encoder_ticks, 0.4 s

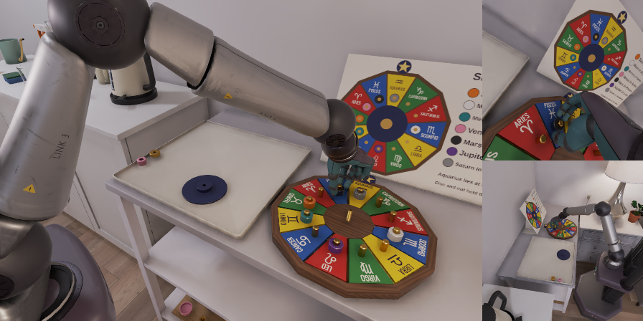R joints 22 37 -3 83 33 30 -49, 645 -195 48, 1 0 -100, 100 0 1, 27, tips 15 25 125, 24 67 125, 6 67 126, -10 42 59, -22 41 53. Torso joints 470. Base. Camera 133 -420 462, 56 62 -55, 73 -69 -3
2300,2463,2015,2990,2428,2387,1492,27,15,25,125,24,67,125,6,67,126,-10,42,59,-22,41,53,470,0,0,2048

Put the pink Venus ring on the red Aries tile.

2255,2391,1995,3040,2401,2400,1541,43,15,17,125,24,76,125,6,76,126,-10,42,63,-22,39,59,470,0,0,2048
